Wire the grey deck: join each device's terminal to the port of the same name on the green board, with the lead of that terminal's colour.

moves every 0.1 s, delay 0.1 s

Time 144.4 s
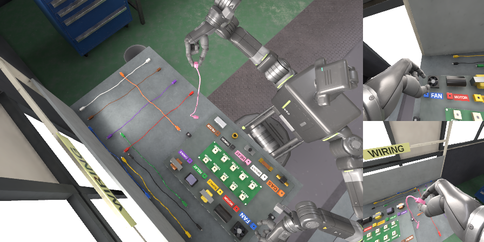C571 R517672362503579438400500496001t516536624i516558625m507545563r490543556l478542551e554702434 L583751216466593514538500592011t515472624i515435625m506456574r490460566l478461560e683729216

R501493501
R502484499
R502476497
R504471494
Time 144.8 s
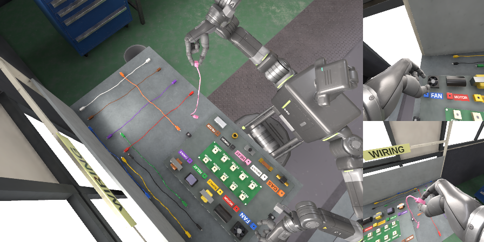C571 R517669361503579438400500496001t516536624i516558625m507545563r490543556l478542551e554700432 L583751216466593514538500592011t515472624i515435625m506456574r490460566l478461560e683729216

R506470490
R508471485e504473474
R509474482e506474475
R511477479
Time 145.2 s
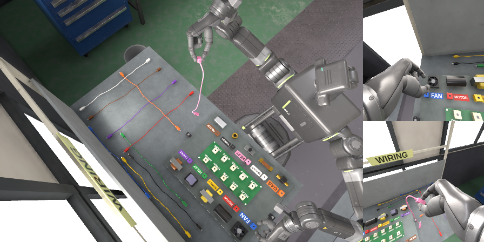C571 R519657356503579439400500496001t516536624i516558625m507545563r490543556l478542551e555690423 L583751216466593514538500592011t515472624i515435625m506456574r490460566l478461560e683729216

R512479477
R512481476
R513483475
R513486473
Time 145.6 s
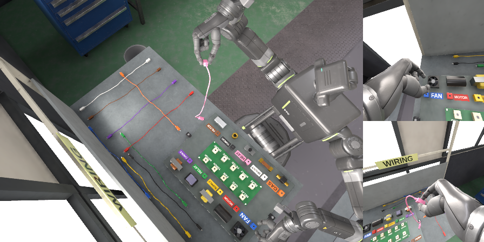C571 R524648347503579439400500496001t516536624i516558625m507545563r490543556l478542551e557681414 L583751216466593514538500592011t515472624i515435625m506456574r490460566l478461560e683729216

R513488473
R514489473
R514489473
R514490472e510486474
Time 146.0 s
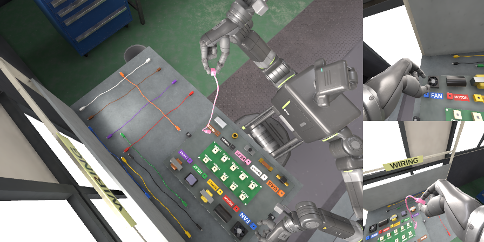C571 R529643335503579439400500496001t516536624i516558625m507545563r490543556l478542551e560675404 L583751216466593514538500592011t515472624i515435625m506456574r490460566l478461560e683729216

R514492471e511487475
R515493472
R515494471
R514495471
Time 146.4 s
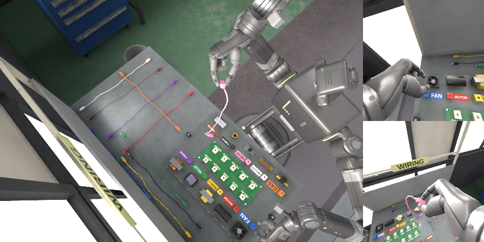C571 R534640322503579439400500496001t516536624i516558625m507545563r490543556l478542551e564670395 L583751216466593514538500592011t515472624i515435625m506456574r490460566l478461560e683729216

R514496471
R514496472
R515496471
R514497472
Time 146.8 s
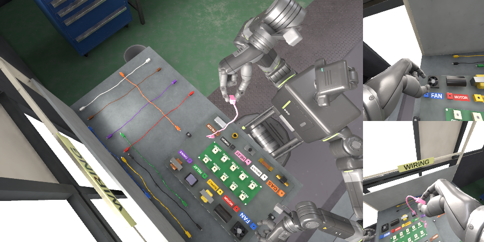C571 R540638309503579439400500496001t516536624i516558625m507545563r490543556l478542551e568666385 L583751216466593514538500592011t515472624i515435625m506456574r490460566l478461560e683729216

R513498474
R510499481
R507500489
hold
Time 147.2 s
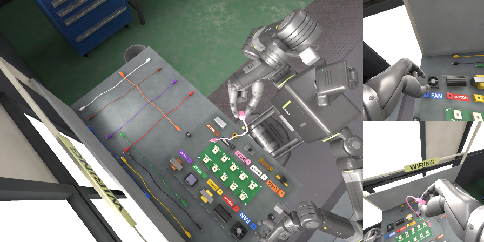C571 R545637298503579439400500496001t516536624i516558625m507545563r490543556l478542551e573664375 L583751216466593515538500592011t515472624i515435625m506456574r490460566l478461560e683729216

hold
R500500503
hold
hold
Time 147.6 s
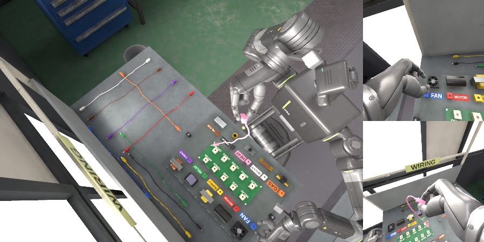C571 R545637296503579438400500496001t516536624i516558625m507545563r490543556l478542551e574664374 L583751216466593514538500592011t515472624i515435625m506456574r490460566l478461560e683729216

R501500502
hold
hold
hold
